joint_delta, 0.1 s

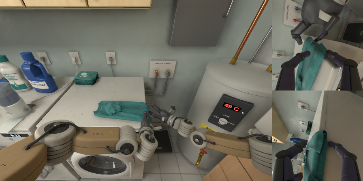R joints 54 31 -93 69 25 7 -126, 599 -110 3, 73 67 -11, 8 -25 -96, 54, tips 0 -36 146, 0 35 147. L joints 68 -9 -102 78 -14 -75 131, 508 -89 10, 87 -17 -46, -49 -25 -84, 39, tips 0 29 145, 0 -27 146. Torso joints 457. Base. Head -3 36. Camera 113 -6 493, 81 -4 -58, -5 -100 0

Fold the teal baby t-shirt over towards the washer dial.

R499496501491500505502501t500500500i500500500 L500500504502498498498491t500496499i500507499 B500500500
